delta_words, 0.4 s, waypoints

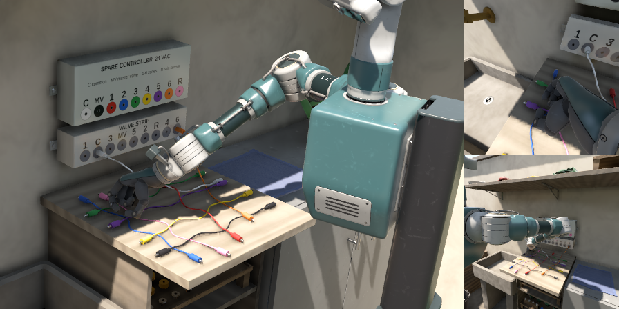R -185 842 1611, -28 88 -38, -79 0 61, 10, tips 17 29 106, 17 65 108, 7 43 74, -10 40 66, -21 39 60. Base. Camera 864, 3 38 92, 100 -9 0

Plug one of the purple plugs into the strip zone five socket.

R left 2 down 4 near 2 tipaway 0 close 1t500500500i500500500m500500500r500500500l500500500 B500500501
